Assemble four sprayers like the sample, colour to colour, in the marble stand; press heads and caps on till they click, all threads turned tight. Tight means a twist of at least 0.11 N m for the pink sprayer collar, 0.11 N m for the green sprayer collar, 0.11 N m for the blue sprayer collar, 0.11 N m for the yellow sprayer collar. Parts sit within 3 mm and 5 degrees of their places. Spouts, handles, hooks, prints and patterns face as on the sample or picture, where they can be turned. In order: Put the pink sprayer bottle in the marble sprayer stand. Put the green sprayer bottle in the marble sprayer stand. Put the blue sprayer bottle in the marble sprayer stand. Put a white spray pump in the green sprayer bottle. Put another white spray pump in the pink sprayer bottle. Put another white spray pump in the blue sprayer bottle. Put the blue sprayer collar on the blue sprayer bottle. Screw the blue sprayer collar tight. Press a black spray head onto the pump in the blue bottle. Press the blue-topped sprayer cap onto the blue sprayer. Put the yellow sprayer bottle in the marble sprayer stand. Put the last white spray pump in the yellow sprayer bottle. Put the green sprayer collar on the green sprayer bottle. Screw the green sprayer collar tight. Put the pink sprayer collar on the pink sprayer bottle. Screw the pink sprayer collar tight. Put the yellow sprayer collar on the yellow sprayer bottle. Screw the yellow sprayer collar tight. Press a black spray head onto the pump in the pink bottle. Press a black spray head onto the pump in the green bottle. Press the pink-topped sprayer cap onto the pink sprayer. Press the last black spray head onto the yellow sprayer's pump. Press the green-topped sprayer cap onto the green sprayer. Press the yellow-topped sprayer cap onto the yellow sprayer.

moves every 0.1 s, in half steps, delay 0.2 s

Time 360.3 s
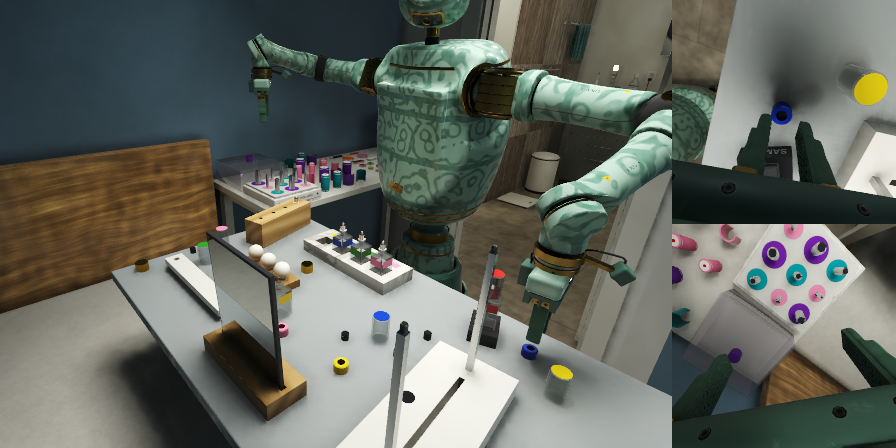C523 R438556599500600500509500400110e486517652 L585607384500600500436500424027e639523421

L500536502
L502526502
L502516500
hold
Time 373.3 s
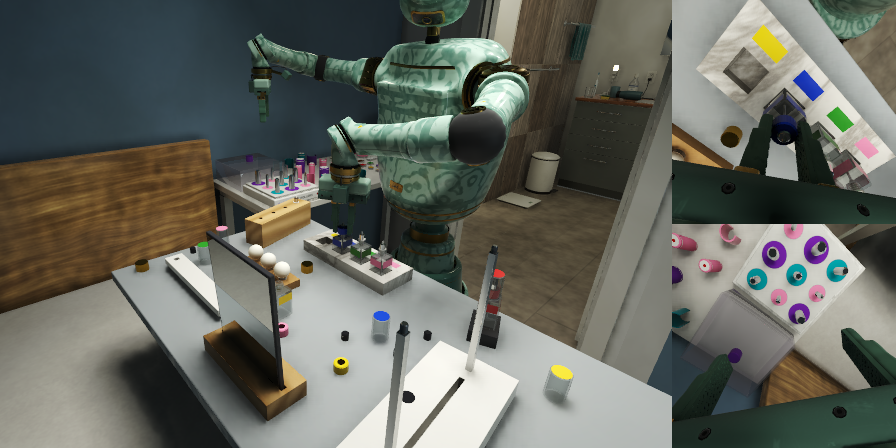C523 R438556599500600500509500400110e486517652 L506599464500600500596500471024e557531415

L500500500498608500500
L500500500498610500500
L500500500498610498500e504520502
L500500500498608500500
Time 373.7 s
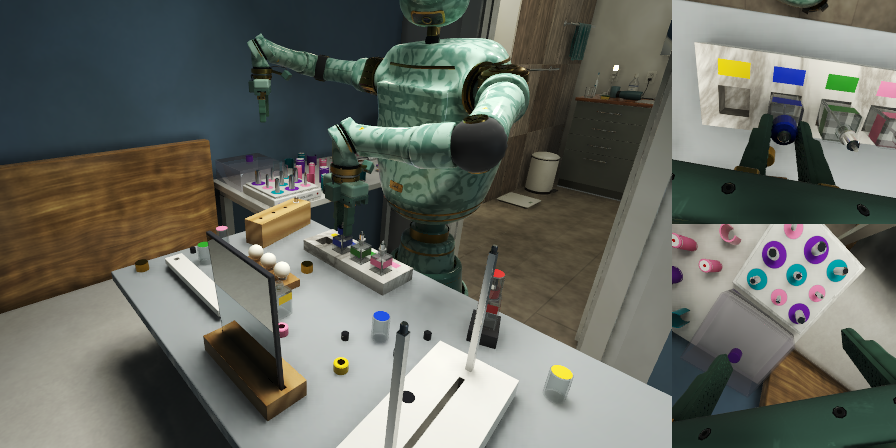C523 R438556599500600500509500400110e486517652 L506599464499600500551500414024e558534415

L502500500500608500500
L502500498500610500500
L500500500498610500500
L500500500498608500500
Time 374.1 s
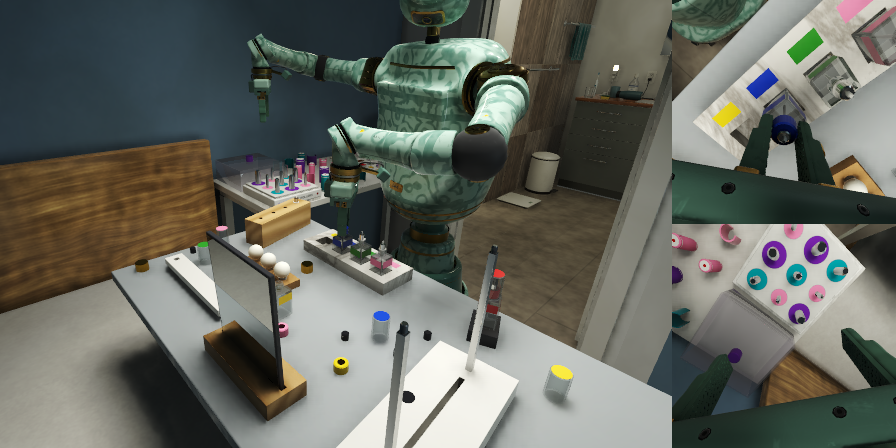C523 R438556599500600500509500400110e486517652 L506599464500600501460501408024e560539415

L500500500498610500500e504522504
L500500500498610500500
L500500500498610500500
L500500500500610500500
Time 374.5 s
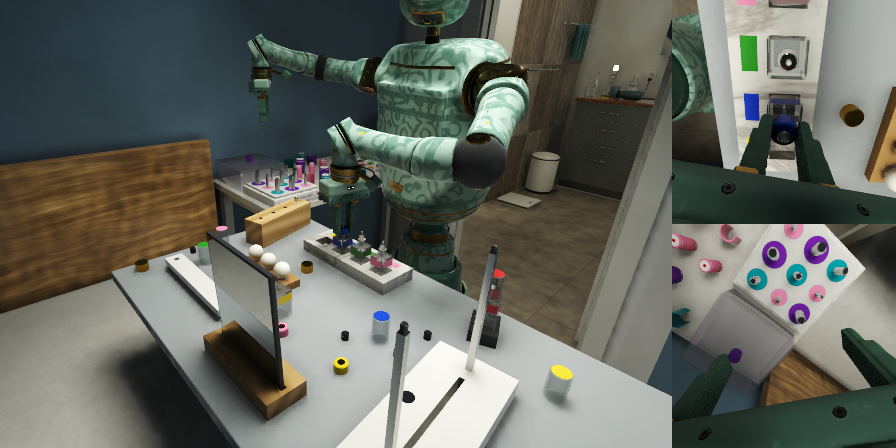C523 R438556599500600500509500400110e486517652 L506599464500600500405500467024e560543416

L500500500500610500500
L500500500500608502500
L500500500500608502500e506524508
L500500500498610502500
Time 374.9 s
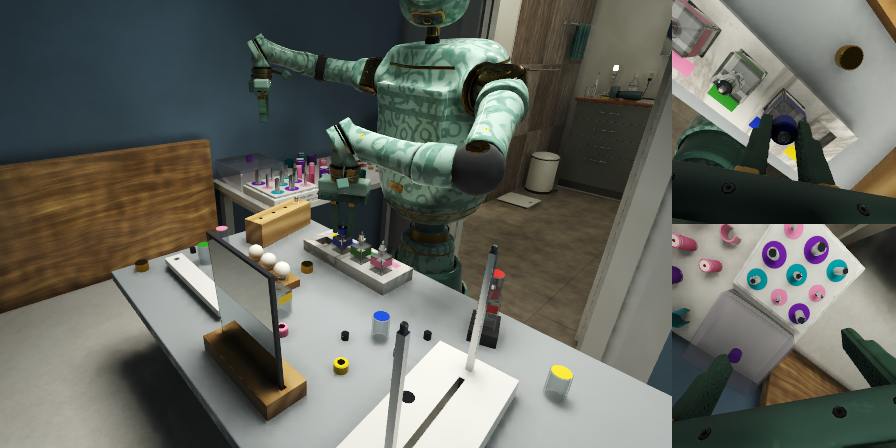C523 R438556599500600500509500400110e486517652 L506599464501600501412500548024e561546417

L500500500498610500500
L500500500500610500500
L500500500500608500500
L502500500500608500500e507524510
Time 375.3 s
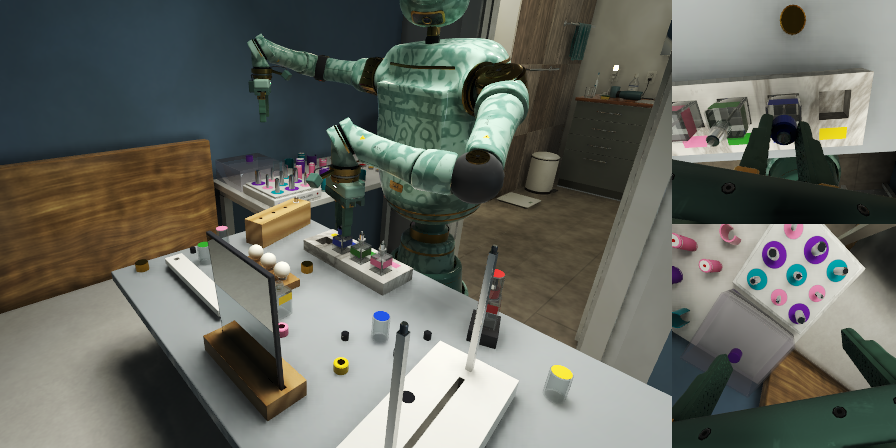C523 R438556599500600500509500400110e486517652 L506599464501600500468500595024e561549418

L502500500500610500500
L500500500500608500500
L500500500500608500500
L502500502500590500500
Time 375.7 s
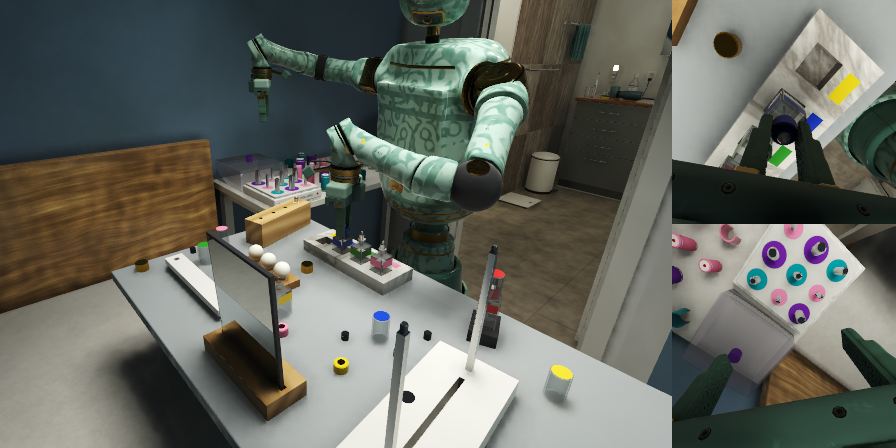C523 R438556599500600500509500400110e486517652 L506599464500600500557500582024e562555421

L502500502500556500500
L502500500500528500500
hold
L500500500500502500500
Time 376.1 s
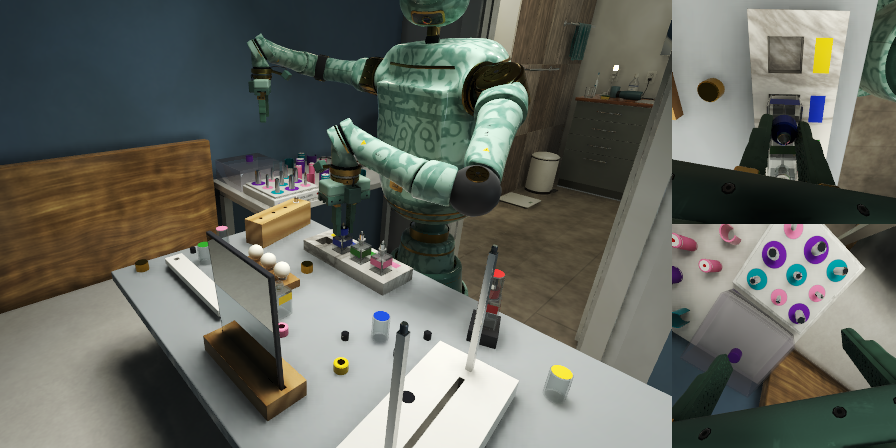C523 R438556599500600500509500400110e486517652 L506599464500600500588500548024e563557422

hold
hold
L502500500500500500512
hold
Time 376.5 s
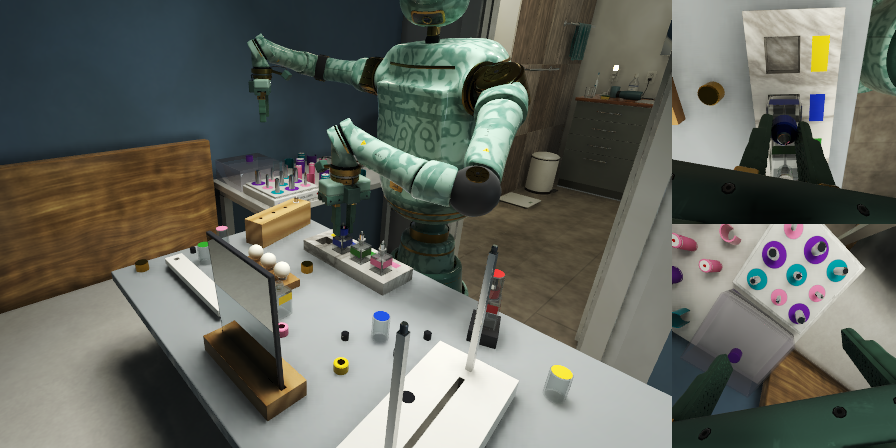C523 R438556599500600500509500400110e486517652 L506599464500600500589500546024e563557422

hold
hold
L500498500500474500500e500502500
L500498500500428500500
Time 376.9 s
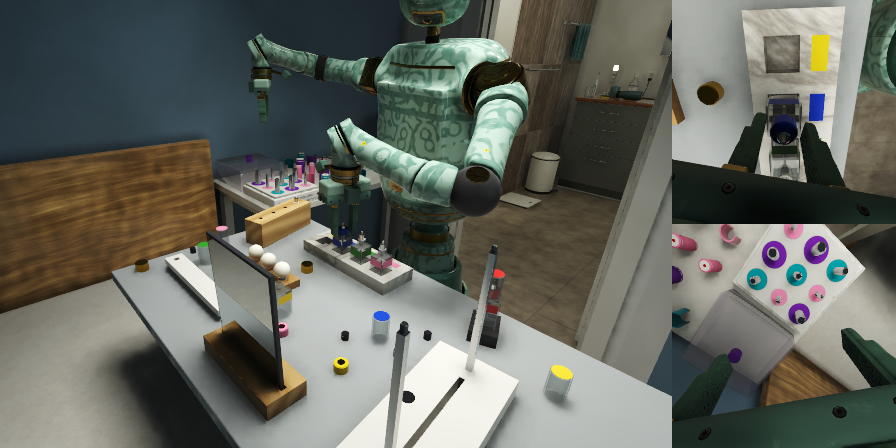C523 R438556599500600500509500400110e486517652 L506599464500600500589500546036e563557422

L500500502502398500500
L500498500500390502500
L502498500500388500500
L500498500500390500500e498484492
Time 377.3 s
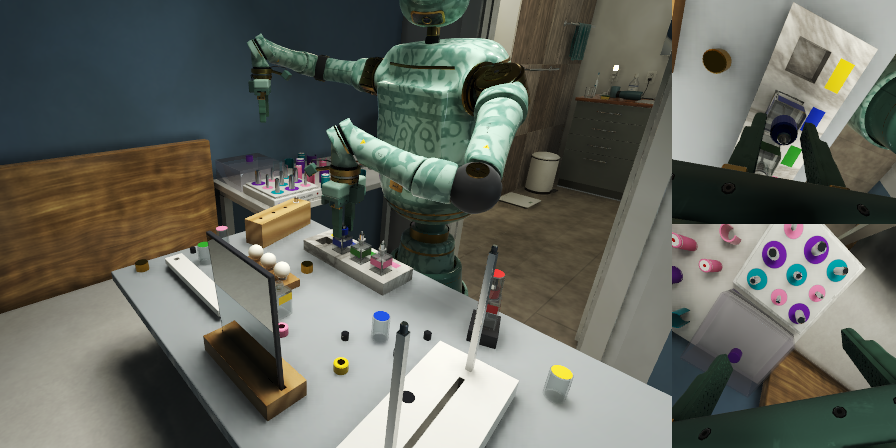C523 R438556599500600500509500400110e486517652 L506599464500600500540500591036e562553420

L500500500500388500500
L500500500500388502500
L500498500500388502500
L502498500502390500500
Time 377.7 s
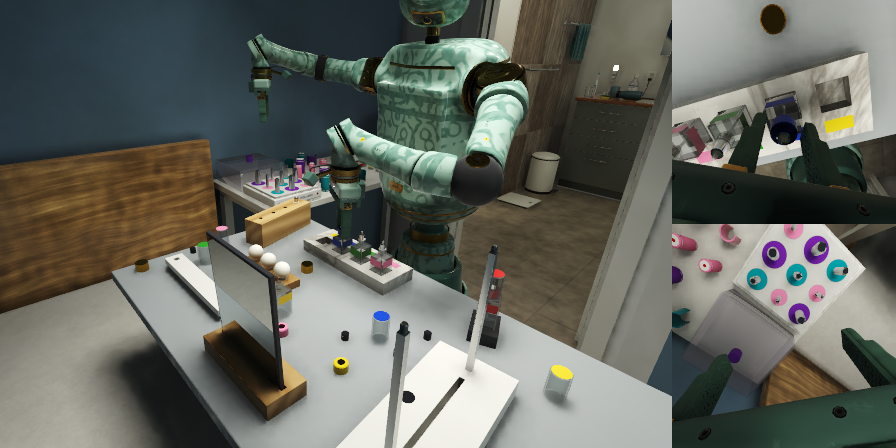C523 R438556599500600500509500400110e486517652 L506599464500600500467500595036e562551419

L500498500502390500500
L500500500500390500500e498488496
L502500500500388500500
L500498502500388500500
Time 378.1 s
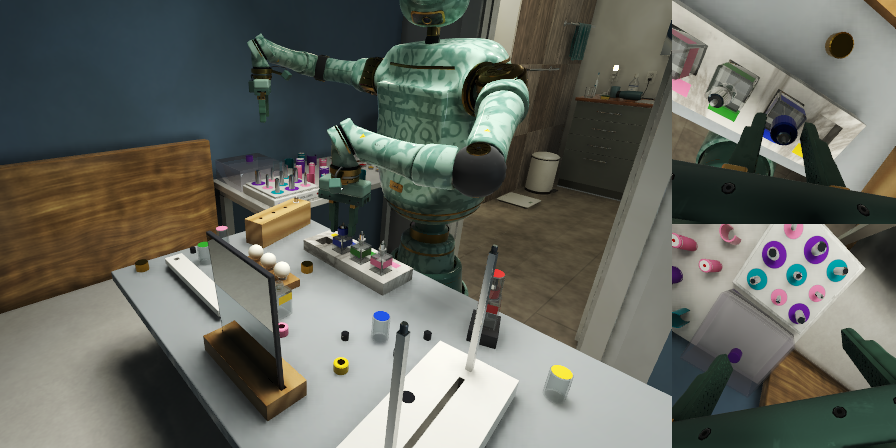C523 R438556599500600500509500400110e486517652 L506599464500600500408500538036e561546417

L500498500500390500500
L500498500502388502500
L502500500502388502500
L502500500502388500500e496488498
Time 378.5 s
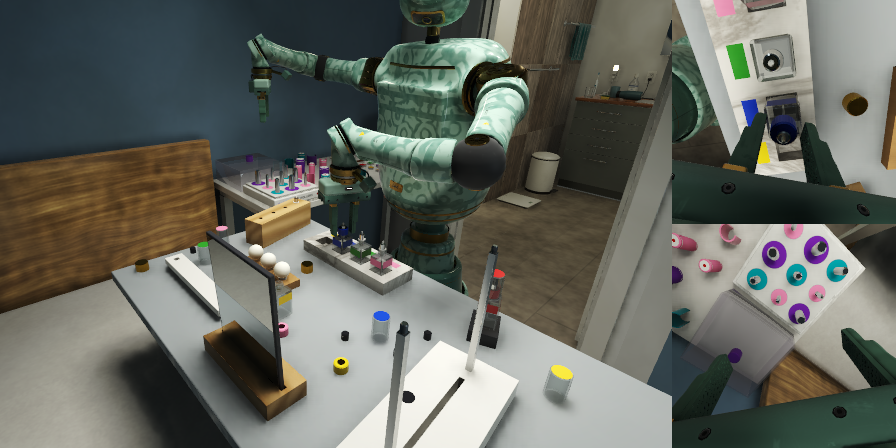C523 R438556599500600500509500400110e486517652 L506599464500600500410500456036e560542416

L500498500500388500500
L500498500500388500500
L500498500502390500500
L502500500502390500500
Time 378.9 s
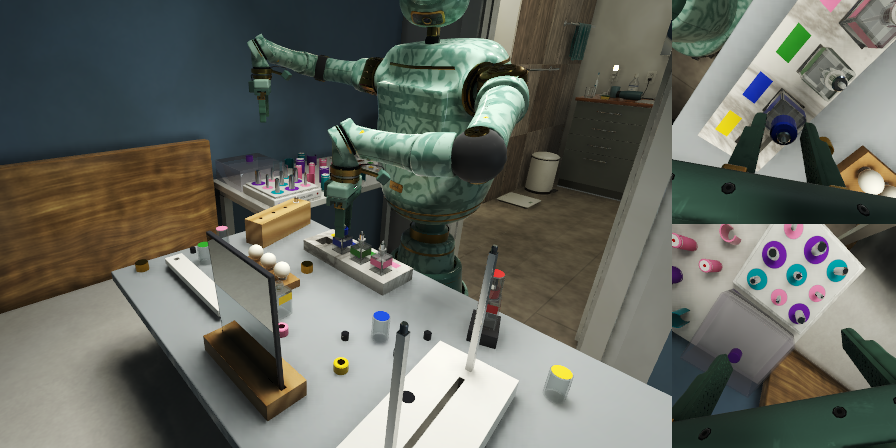C523 R438556599500600500509500400110e486517652 L506599464499600499475499403036e559539415

L502500500500388500500
L500498502500388500500e496490500
L500498500502390500500
L502500500502390502500
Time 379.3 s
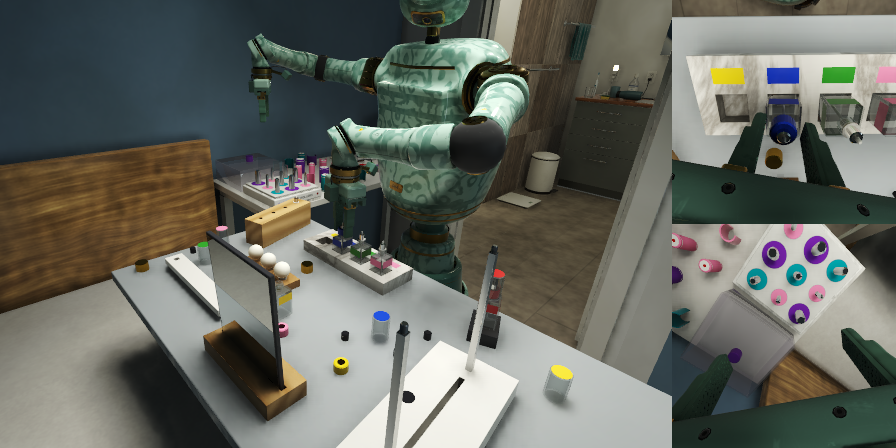C523 R438556599500600500509500400110e486517652 L506599464500600499565499424036e558534415

L502500500500414502500
L500498500500458500500
L500498500
hold
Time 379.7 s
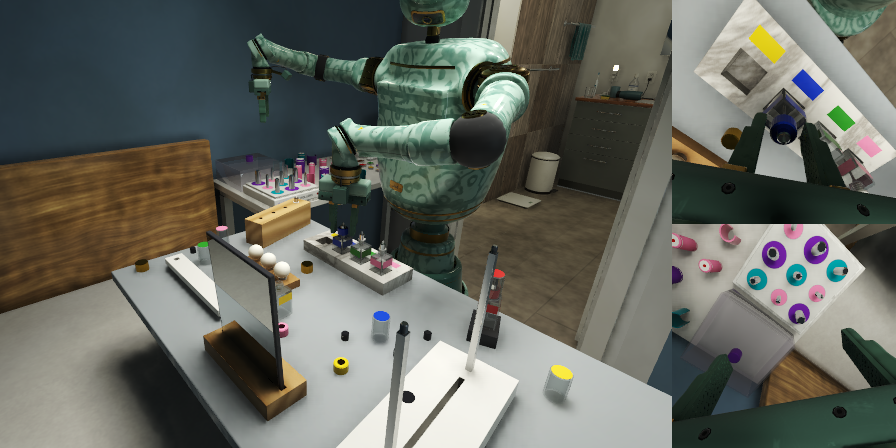C523 R438556599500600500509500400110e486517652 L506599464500600500596500473036e557532415

hold
L500500500500500500464
hold
hold
L502498502
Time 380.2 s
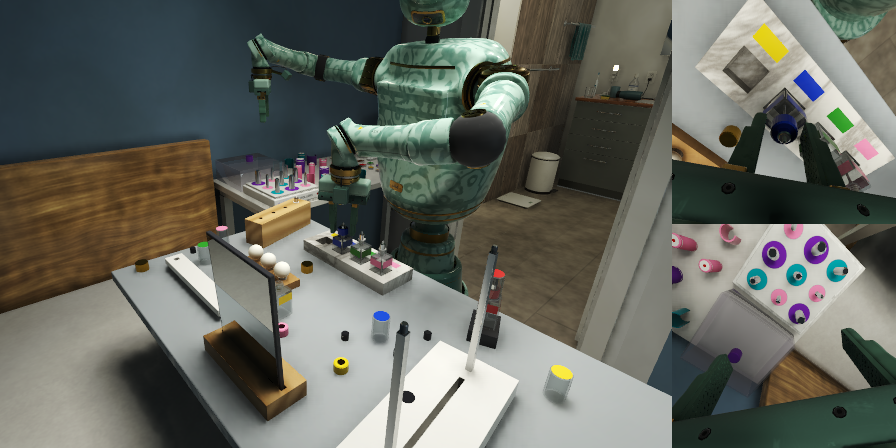C523 R438556599500600500509500400110e486517652 L506599463500600500597500475030e557532415

L502498502500526500500
L502500502500570500500
L502500500500600500500
L502500500500608500500
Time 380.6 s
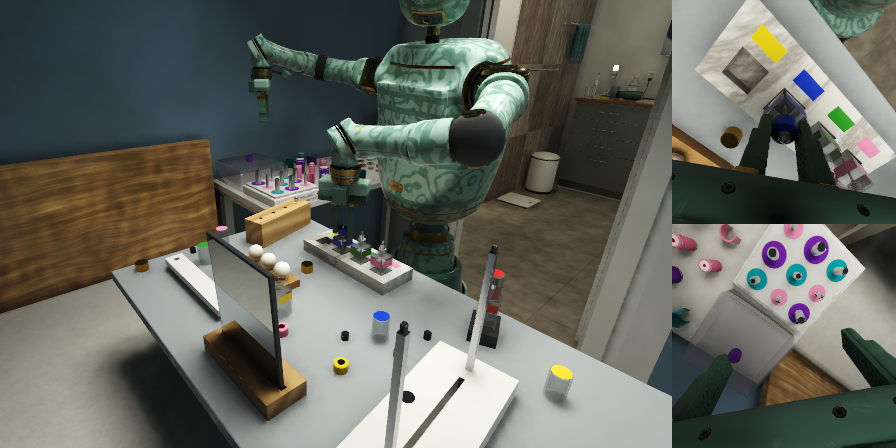C523 R438556599500600500509500400110e486517652 L506599464500600499595500467024e557532415

L500500500500610498500
L500500500498610498500
L502500500498610500500e506522502
L502500500498608500500
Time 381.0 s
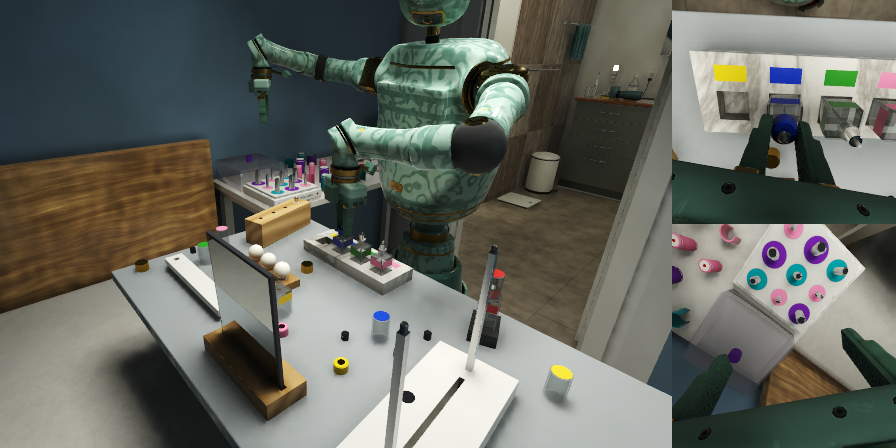C523 R438556599500600500509500400110e486517652 L506599464500600500543500410024e558535415

L502500500498608500500
L502500500498608500500
L502500500498610498500
L500500500498610498500
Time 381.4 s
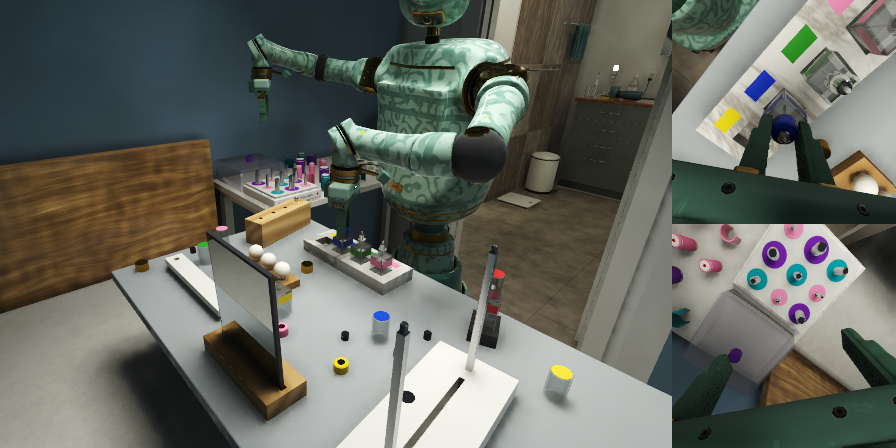C523 R438556599500600500509500400110e486517652 L506599464499600500462500408024e559539415

L500500498500608500500e504522506
L502500498500608500500
L502500500498610500500
L500500500498610500500
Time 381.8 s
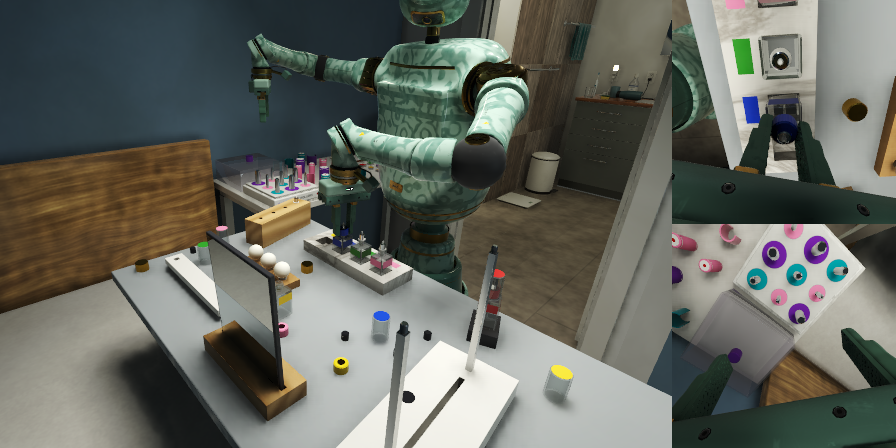C523 R438556599500600500509500400110e486517652 L506600464500600501403500476024e561544416

L500500500500608500500
L500500500500610502500
L500500500498610502500e506522508
L500500500498608502500
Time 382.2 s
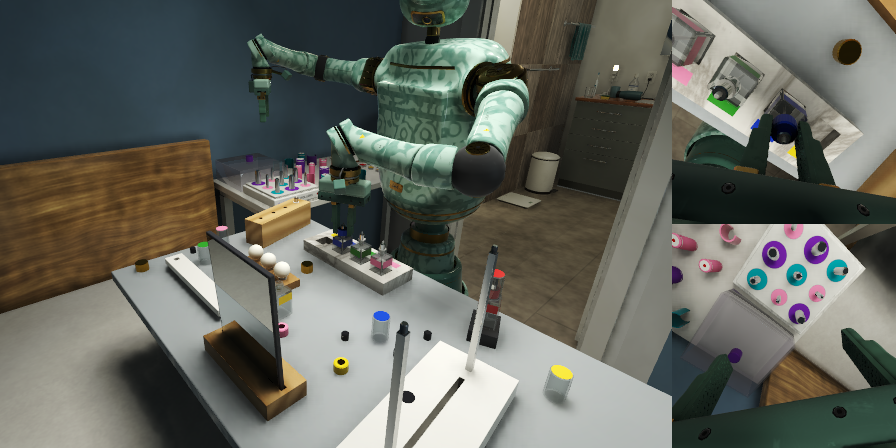C523 R438556599500600500509500400110e486517652 L506600464501600501412500547024e561546417

L500500500500610500500
L500500500500610500500
L500500500500608500500e504524508
L500500500500610500500
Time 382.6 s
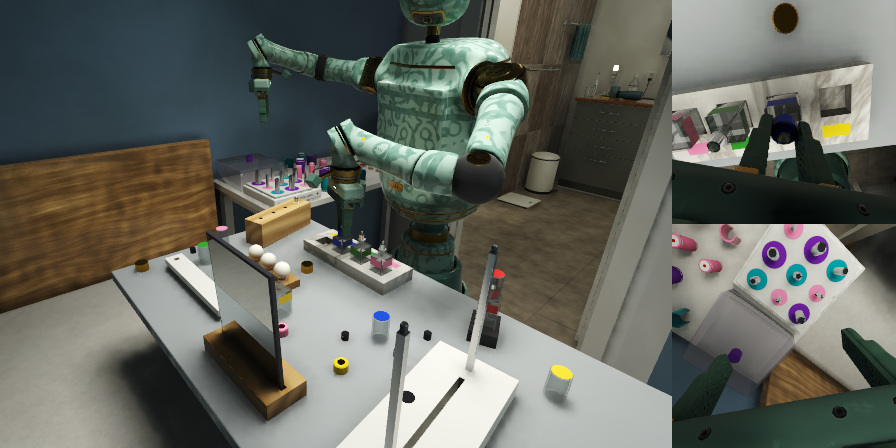C523 R438556599500600500509500400110e486517652 L506600464500600500476500597024e562550419

L500500500500608500500
L500500502500610500500
L500500502500592500500
L502500500500558500500
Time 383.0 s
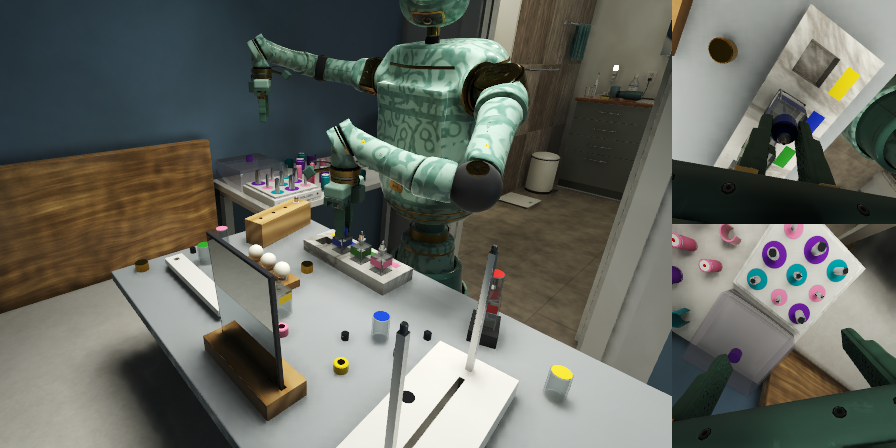C523 R438556599500600500509500400110e486517652 L506600463501600500564500577024e562555421

L502500500502530500500
hold
L500498502500502500500
hold
